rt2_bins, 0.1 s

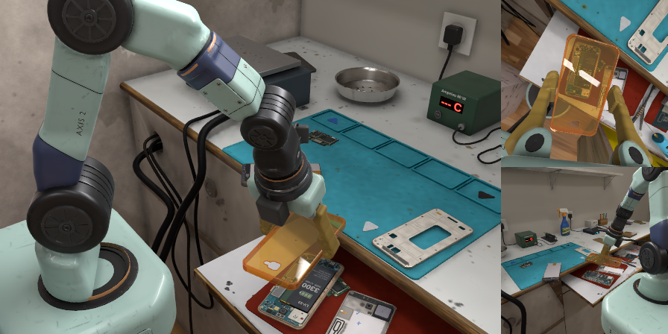R 325 -82 820, 34 12 -93, 34 -94 1, 81. Camera -74 -507 1283, 51 68 -52, 80 -60 -1

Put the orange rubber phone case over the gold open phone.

0 128 128 118 128 128 128 63
